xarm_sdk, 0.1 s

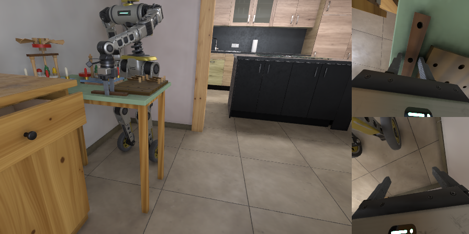R -143 -290 469, -7 5 -100, 6 -100 -5, 110. L 579 291 793, 1 0 -100, -95 -32 -1, 43. Base. Camera 1265 1021 1032, -83 -42 -36, -47 88 4
right.set_servo_cartesian([-142.9, -289.7, 469.3, -177.1, 4.1, 3.6])
right.set_gripper_position(850)
left.set_servo_cartesian([578.7, 291.5, 793.2, -179.6, 0.1, -71.3])
left.set_gripper_position(331)
base.move(0.0, 0.0, 0.0)

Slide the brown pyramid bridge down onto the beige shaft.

right.set_servo_cartesian([-142.9, -289.8, 469.3, -177.1, 4.1, 3.6])
left.set_servo_cartesian([578.6, 290.5, 793.2, -179.6, 0.1, -71.3])
left.set_gripper_position(22)
